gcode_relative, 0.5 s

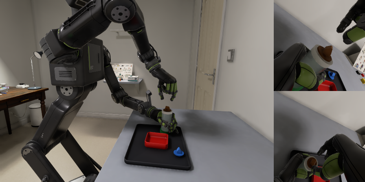R 478 -93 173, 1 1 -100, 92 -40 1, 17, tips 15 24 124, 15 69 125, 6 43 74, -10 40 66, -21 39 60. L 490 -149 62, 10 -98 -15, -99 -10 0, 1, tips 16 -31 121, 19 -48 123, 4 -46 121, -13 -48 121, -28 -85 110. Base. Camera 435 -788 345, -13 97 -20, 99 14 0

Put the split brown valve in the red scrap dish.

T1 G91 G1 X0.1 Y-8.8 Z-4.9 A0.3 B-0.2 C-8.2 S17.0
T2 G91 G1 X0.0 Y0.0 Z0.0 A0.0 B0.0 C0.0 S0.0
T2 M100 (thumb) -1.5 -0.2 0.4
